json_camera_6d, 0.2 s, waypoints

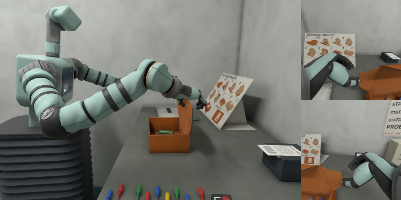R 135 15 676, 19 52 83, 97 2 -23, 35, tips 13 15 104, 17 63 105, 3 63 105. L 128 -65 1058, 22 80 -55, -96 9 -25, 33, tips 13 -18 104, 17 -61 105, 3 -65 105. Base. Camera 368, 0 -98 -20
{"right": {"position": [0.135, 0.015, 0.676], "rotation": [0.136, -0.855, 0.500, 0.972, 0.018, -0.233], "gripper": 0.035, "thumb": [0.013, 0.015, 0.104], "index": [0.017, 0.063, 0.105], "middle": [0.003, 0.063, 0.105]}, "left": {"position": [0.128, -0.065, 1.058], "rotation": [0.149, -0.586, -0.796, -0.964, 0.092, -0.248], "gripper": 0.033, "thumb": [0.013, -0.018, 0.104], "index": [0.017, -0.061, 0.105], "middle": [0.003, -0.065, 0.105]}, "base": [0.000, 0.000, 0.000]}

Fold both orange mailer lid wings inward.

{"right": {"position": [0.135, 0.015, 0.676], "rotation": [0.135, -0.856, 0.500, 0.972, 0.018, -0.233], "gripper": 0.036, "thumb": [0.013, 0.015, 0.104], "index": [0.017, 0.063, 0.105], "middle": [0.003, 0.063, 0.105]}, "left": {"position": [0.128, -0.065, 1.058], "rotation": [0.154, -0.586, -0.796, -0.964, 0.089, -0.252], "gripper": 0.035, "thumb": [0.013, -0.015, 0.104], "index": [0.017, -0.063, 0.105], "middle": [0.003, -0.063, 0.105]}, "base": [0.000, 0.000, 0.000]}
